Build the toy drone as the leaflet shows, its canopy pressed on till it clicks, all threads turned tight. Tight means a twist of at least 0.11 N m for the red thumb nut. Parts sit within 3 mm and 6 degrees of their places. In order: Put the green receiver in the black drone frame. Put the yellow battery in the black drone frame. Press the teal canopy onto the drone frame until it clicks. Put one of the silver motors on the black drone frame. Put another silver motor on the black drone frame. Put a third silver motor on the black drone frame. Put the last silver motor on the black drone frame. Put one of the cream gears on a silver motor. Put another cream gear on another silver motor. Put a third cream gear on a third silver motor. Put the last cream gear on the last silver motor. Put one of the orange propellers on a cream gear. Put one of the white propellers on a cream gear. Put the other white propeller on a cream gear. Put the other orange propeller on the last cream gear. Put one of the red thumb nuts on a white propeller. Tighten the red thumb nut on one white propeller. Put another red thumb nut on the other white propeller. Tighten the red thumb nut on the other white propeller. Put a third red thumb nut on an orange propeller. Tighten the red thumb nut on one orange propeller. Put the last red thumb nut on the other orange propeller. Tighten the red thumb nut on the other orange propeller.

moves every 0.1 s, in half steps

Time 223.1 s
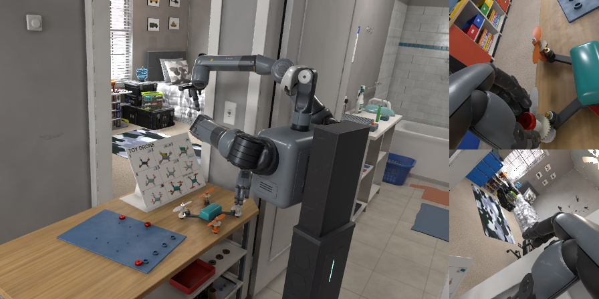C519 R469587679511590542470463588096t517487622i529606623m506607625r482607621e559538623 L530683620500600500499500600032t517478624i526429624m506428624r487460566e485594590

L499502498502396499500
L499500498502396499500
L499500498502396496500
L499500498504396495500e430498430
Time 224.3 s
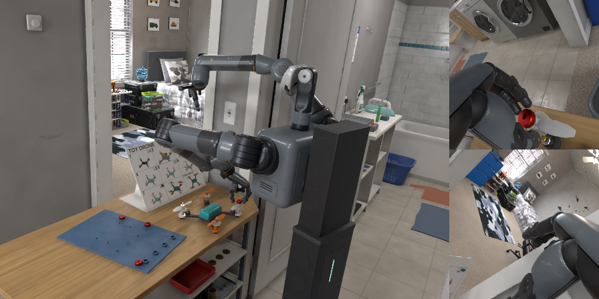C519 R469587679511590542470463588096t517487622i529606623m506607625r482607621e559537623 L530682619501600500402501478032t517478624i526429624m506428624r487460566e456592559

hold
L506500501t500497500i500502500m500502500
L510502501t500495500i500504500m500504500
L508502502499502503500t500495500
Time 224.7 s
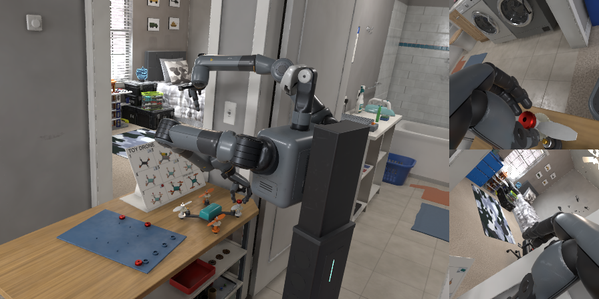C519 R469587679511590542470463588096t517487622i529606623m506607625r482607621e559537623 L531683619500600500402500479027t517475624i525432624m506431624r487460566e456593560

Lt500495500i500504500m500504500
L500500500500502500500t500496500i500504500m500504500
Lt500501499i500504500m500504500
L500500500500502500500t500496499i500501500m500501500
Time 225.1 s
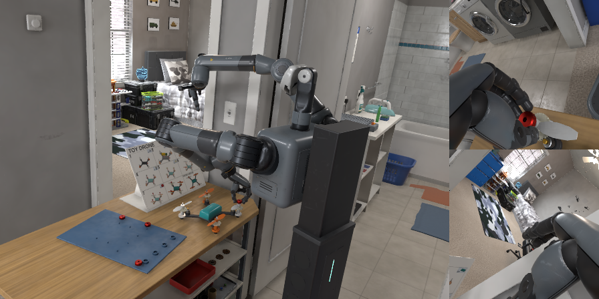C519 R469587679511590542470463588096t517487622i529606623m506607625r482607621e559537623 L531683619500600500402500480021t517473624i525436624m506435624r487460566e457592561

L503500501500506500500t501485496i500504498m500504498r500499498
L500500500500524500500t502474492i499510497m500509496r500500497
L500500500498548501500t504467486i499514495m500513494
L501500502498576501500t503470487r500500497
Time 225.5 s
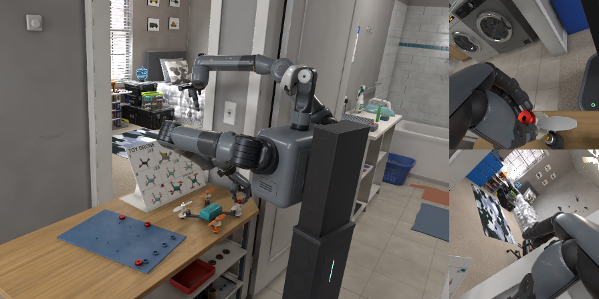C519 R469587679511590542470463588096t517487622i529606623m506607625r482607621e559537623 L531683619500600500400500507016t518468623i525436624m506436624r487460563e458595563

L503500501497598502500t503472488i499516495m500514494r500500497
L503500501498606504500t502474490i499515495m500513495
L503500501498608504500t502476491i499513496m500512495r500500497
L503500501498608504500t502479493i499511497m500509497
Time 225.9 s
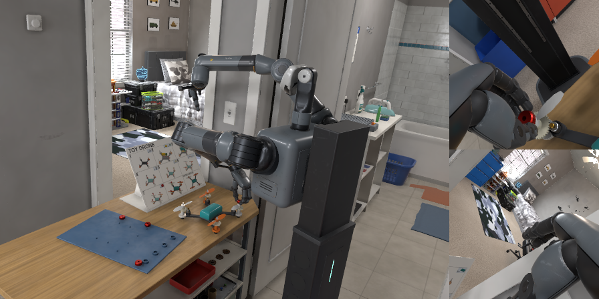C519 R469587679511590542470463588096t517487622i529606623m506607625r482607621e559537623 L531683620501600500436500577016t517469623i525436624m506436624r487460560e469598578

L503500501498610504500t501482494i499509497m500508497r500499497
L501498502498610504500t501484495i499508498m500507498
L502498503499610503500t501486496i499507498m500506498
L504498502499610503500t501487496r500499499
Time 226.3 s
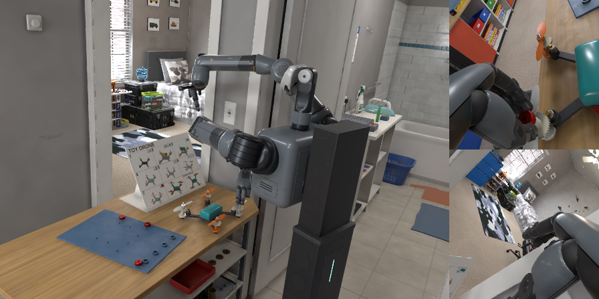C519 R469587679511590542470463588096t517487622i529606623m506607625r482607621e559537623 L531683620501600500513500599017t517469623i525436624m506436624r487459557e484595589

L503498501500610504500
L501498502500608504500m500506498r500499499
L502498503499608506500r500499499
L504498502499610506500
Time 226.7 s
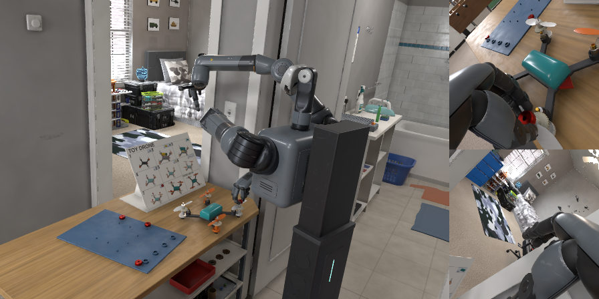C519 R469587679511590542470463588096t517487622i529606623m506607625r482607621e559537623 L531683620500600500582500557017t518469623i525436624m506436624r486458556e494588594

L503498501499610503500
L503498501499608503500t500486496
L503498501499608503500i499508497m500507497
L502498499499608503500
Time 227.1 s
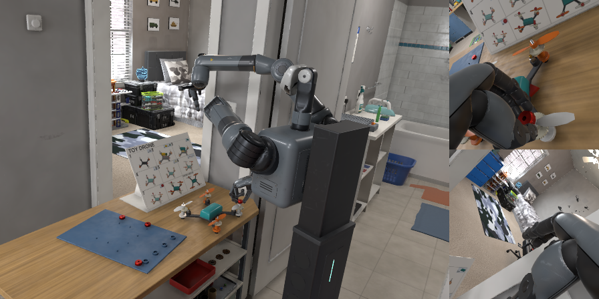C519 R469587679511590542470463588096t517487622i529606623m506607625r482607621e559537623 L531683620500600500597500477017t517469623i525436624m506436624r486457556e497576594

L502498499499606503500
L502498499499606503500t501484495i499508498m500508497
L502498499499608503500t502483495i499509498
L502498499499608503500t502482494
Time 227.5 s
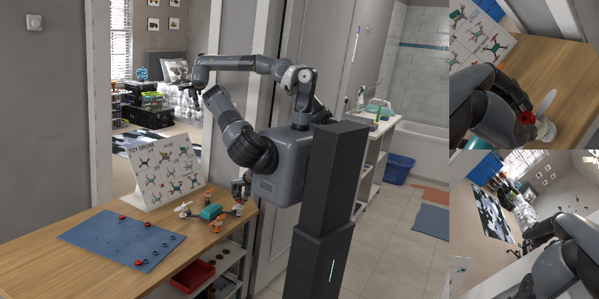C519 R469587679511590542470463588096t517487622i529606623m506607625r482607621e559537623 L532684620500600500549500413016t517469623i525436624m506436624r486457556e495564590

L499498498499604503500t502483494
L499498498499584503500t502484495
L499498498499558503500t501486496i499508497m500508497
L500498500500530500500m500507497
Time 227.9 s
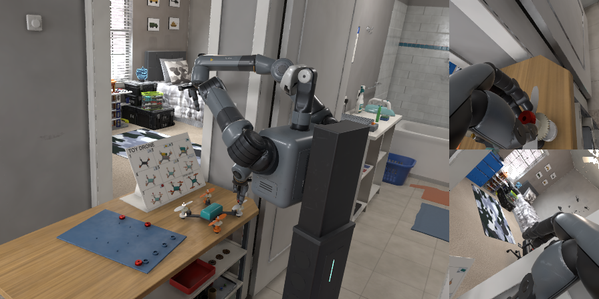C519 R469587679511590542470463588096t517487622i529606623m506607625r482607621e559537623 L532684619499600500497500400016t517469623i525436625m506436624r486457556e491557584

L498498501500510500500t501487496
hold
Lt501485495
Lt501488497i500506499m500506498
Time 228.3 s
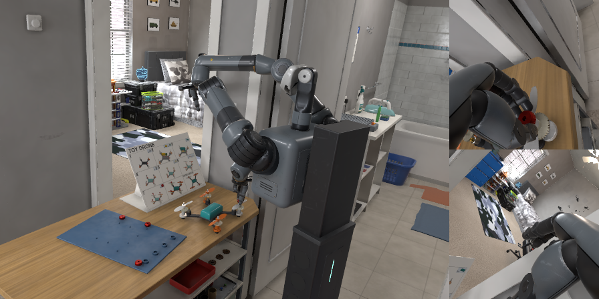C519 R469587679511590542470463588096t517487622i529606623m506607625r482607621e559537623 L532684620500600500492500400017t517469623i525436624m506436624r486457556e491556584

L500498500500496500500t500496499i500502499m500502499
L500498500500492500500t500501500i500499500m500499500
L500500500502480499500t500501500m500499500e509504504
L501500502502468499500t500502500i500498500m500498500
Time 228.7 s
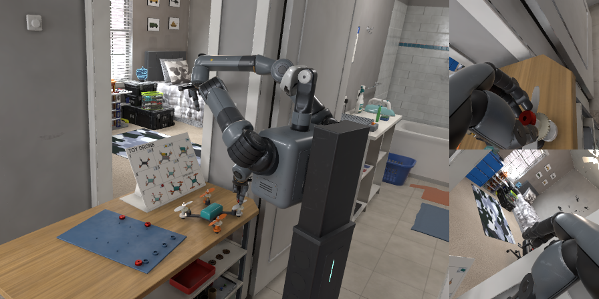C519 R469587679511590542470463588096t517487622i529606623m506607625r482607621e559538623 L531684620500600500504500400020t517471623i525434624m506434624r486457556e492557584

L503498501501456497500t500502500i500498500m500498500
L503498501501446497500t500506500i501495500m500495500r500501502
L501500502500426500500t500506500m500496500r500501505
L499502503502406499500r500503506
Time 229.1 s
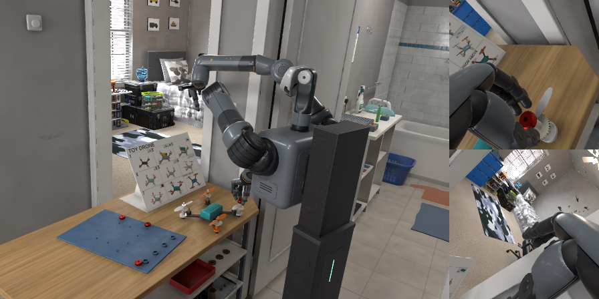C519 R469587679511590542470463588096t517487622i529606623m506607625r482607621e559538623 L531683620500600500551500414031t517477623i526429624m506429624r487458559e494561588

L500502500501396497500r500502506e518548529
L500500500501394497500r500501505
L500500500501396497500r500500504
L498502501501396497500
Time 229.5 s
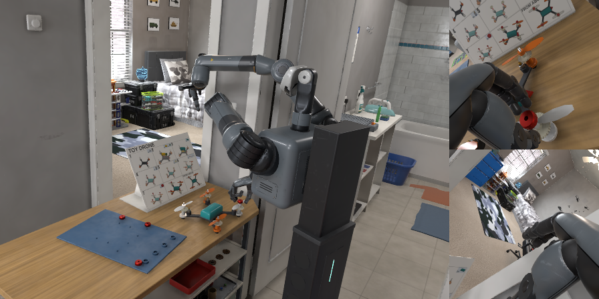C519 R469587679511590542470463588096t517487622i529606623m506607625r482607621e559538623 L531683620500600500597500477032t517478623i526429624m506429624r487460566e497573593

L497502499501396497500
L497500499501396497500
L497500499502396499500
L497500499502396499500
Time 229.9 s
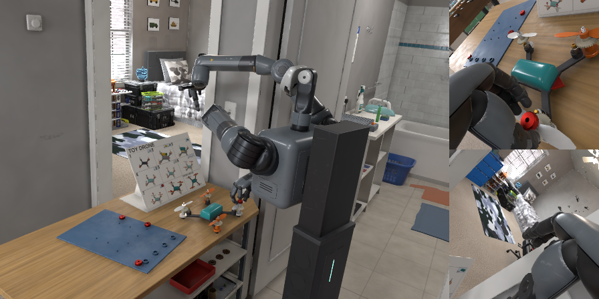C519 R469587679511590542470463588096t517487622i529606623m506607625r482607621e559538623 L531683620500600500584500554032t517478623i526429624m506429624r487460566e495584595

L497502499501396497500r500500501
L497502499501396497500
L496502498501396497500
L498500497503396498500e452526476
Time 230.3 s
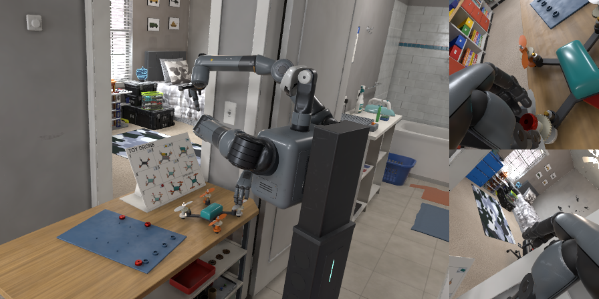C519 R469587679511590542470463588096t517487622i529606623m506607625r482607621e559538623 L531683620500600500519500598032t517478623i526429624m506429624r487460567e488594592

L498500497503396498500
L496500498502396496500
L499502498502396496500
L499502498503396498500
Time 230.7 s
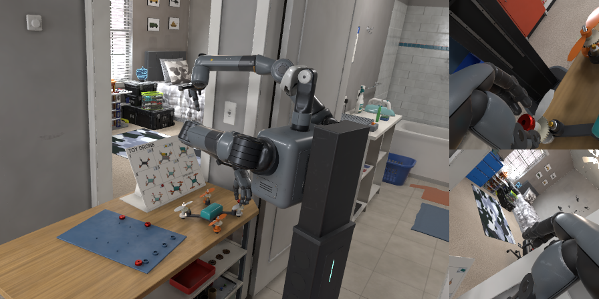C519 R469587679511590542470463588096t517487622i529606623m506607625r482607621e559538623 L531683620500600500443500582032t517478623i526429624m506429624r487460567e475598583

L499500498503396498500
L501500497503396498500e435496427
L501500497505396497500
L501498497505400497500
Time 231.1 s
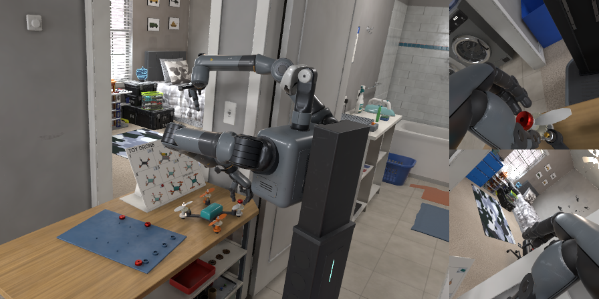C519 R469587679511590542470463588096t517487622i529606623m506607625r482607621e559537623 L531683619499600499401499515032t517478623i526429624m506429624r487460567e461598568

L501498497503418498500
L502498499503442498500
L503498501503470498500
hold
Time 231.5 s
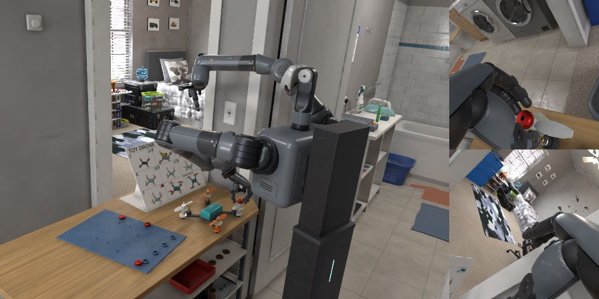C519 R469587679511590542470463588096t517487622i529606623m506607625r482607621e559537623 L531682619500600500402500478032t517478623i526429624m506429624r487460567e456594560

L500500500
hold
Lt500498500i500502500m500503500
L504500502t500495500i500504500m500505500
L508502505m500505500
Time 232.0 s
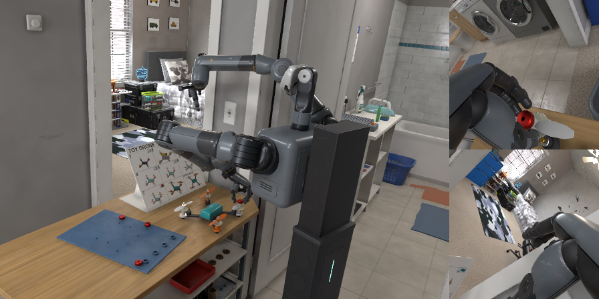C519 R469587679511590542470463588096t517487622i529606623m506607625r482607621e559537623 L532683620500600500402500479027t517475623i526431624m506432625r487460567e456594560

L506502506500502500500t500496500i500504500m500499500
Lt500497500i500504500
Lt500499500i500504500
L502498499500502500500t500496499i500501500m500504499r500500499
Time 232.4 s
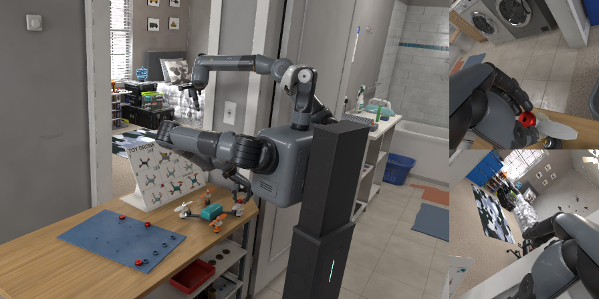C519 R469587679511590542470463588096t517487622i529606623m506607625r482607621e559537623 L532683620500600500402500480023t517473624i525435625m506430625r487460567e457595561

L502500499t501482495i500506498m500512497r500500498
L500500500500506500500t503470488i499512495m500517494r500500497
L500500500500524500500t502477492i499510497m500510496r500500497
L503500501498546501500t503477491i499511497m500510496r500500497
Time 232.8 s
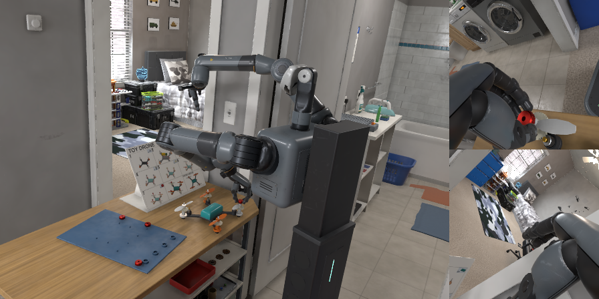C519 R469587679511590542470463588096t517487622i529606623m506607625r482607621e559537623 L532683620500600500400500493016t517469623i525436624m506436624r487460564e457596562

L503500501498574504500i499511496r500500497
L501500502498598504500t503475490i499512496m500511495r500500497
L501500502497608502500m500512495r500500497
L503500501497610502500m500511495r500500497
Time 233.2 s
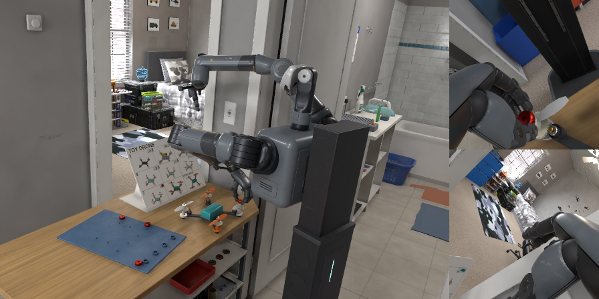C519 R469587679511590542470463588096t517487622i529606623m506607625r482607621e559537623 L532683620501600500421500562016t518469623i525437624m506436623r487460560e466600574

L503500501498610504500t502477491i499511496m500510496
L503500501498610504500t502479492i499510497r500499498
L503500501499610503500t501480493i499509497m500509497
L503498501499610503500t501481493r500499499
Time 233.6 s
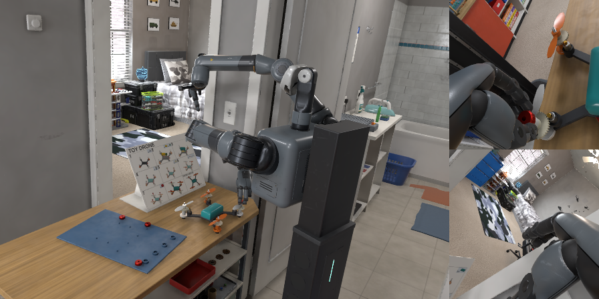C519 R469587679511590542470463588096t517487622i529606623m506607625r482607621e559537623 L532683621501600500493500600016t518469623i525436624m506436623r487459558e481598587

L501498502499610506500m500508497r500499499e564464538
L501500502499608506500t501482494i499509497r500499499
L501498502499608506500r500499499
L501498502499610503500r500499499
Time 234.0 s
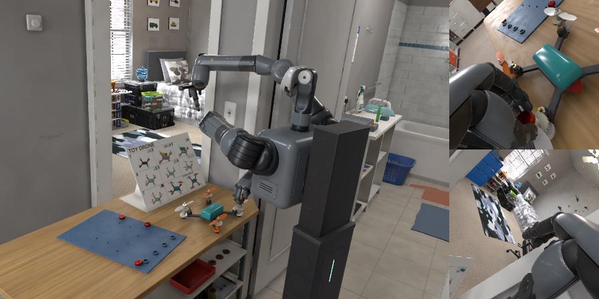C519 R469587679511590542470463588096t517487622i529606623m506607625r482607621e559538623 L532683621500600500569500573016t517469623i525436624m506436624r487458557e493591594

L501500502499610503500
L503498501499608503500
L503498501499608503500t501481493
L503498501499606503500t501480493i499510497m500510497
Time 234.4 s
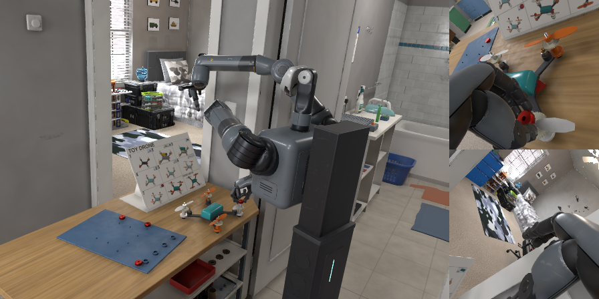C519 R469587679511590542470463588096t517487622i529606623m506607625r482607621e559538623 L532684621501600500600499498016t517469623i525436624m506435624r486457556e497580595

L502498499499606503500
L502498499499608503500t502479492m500511496
L502498499499608503500m500510495
L500498500499606503500t501480493
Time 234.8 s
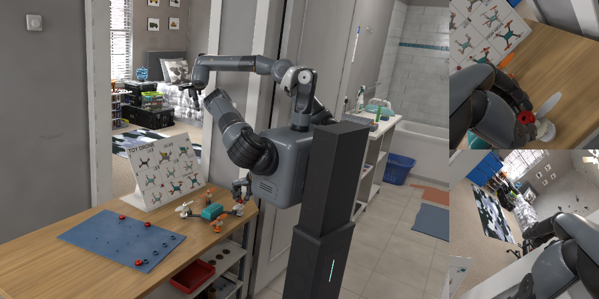C519 R469587679511590542470463588096t517487622i529606623m506607625r482607621e559538623 L532684621500600500566500425016t517468622i525436624m506435624r486457556e496568591

L500498500499606503500t501481493m500510496e487446472
L499498498499604503500
L499498498499584503500
L499500498498560501500
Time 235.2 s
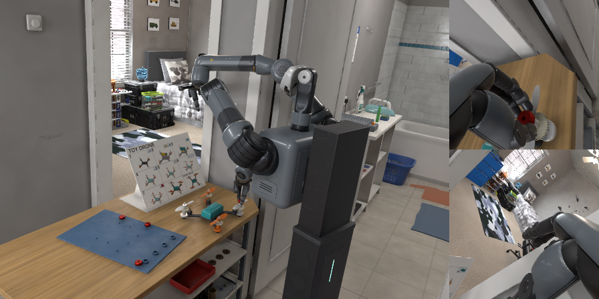C519 R469587679511590542470463588096t517487622i529606623m506607625r482607621e559538623 L533684620499600500501500400016t517468622i525436624m506435624r486457556e493558585

L498500501500530500500
L500498500500508500500
hold
hold
hold
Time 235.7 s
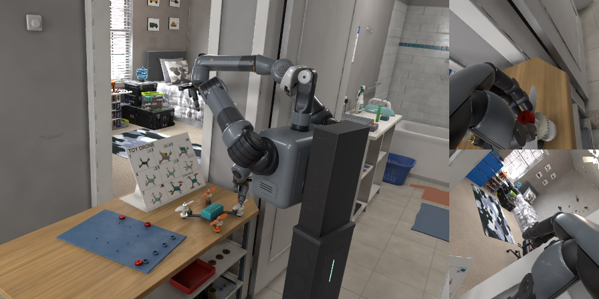C519 R469587679511590542470463588096t517487622i529606623m506607625r482607621e559538623 L533684620500600499493499400016t517468622i525436624m506435624r486457556e492557584

hold
L499498503
hold
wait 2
L502498499502498499500t501491497i500505498m500505498
